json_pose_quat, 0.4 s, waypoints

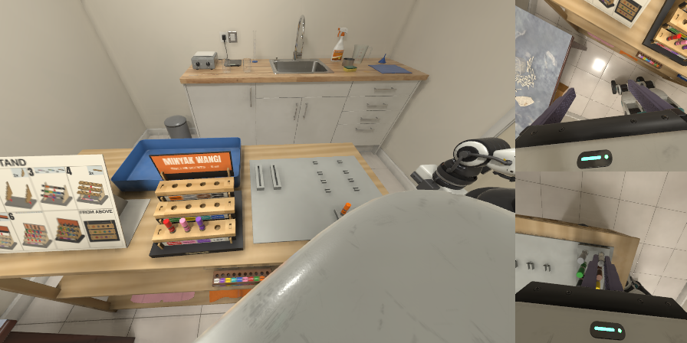R 77 -616 68, 0 0 -100, -83 55 0, 15. L 380 330 324, 0 0 -100, 0 -100 0, 128. Base. Head -37 45. Camera 135 -49 563, 56 -43 -71, -60 -80 0
{"right": {"position": [0.077, -0.616, 0.068], "rotation": [0.001, -0.474, 0.881, 0.001], "gripper": 0.015}, "left": {"position": [0.380, 0.330, 0.324], "rotation": [0.000, 1.000, 0.001, 0.000], "gripper": 0.128}, "base": [0.000, 0.000, 0.000], "head": [-0.647, 0.786]}

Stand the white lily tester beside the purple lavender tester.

{"right": {"position": [0.082, -0.611, 0.145], "rotation": [0.001, -0.474, 0.880, 0.000], "gripper": 0.000}}
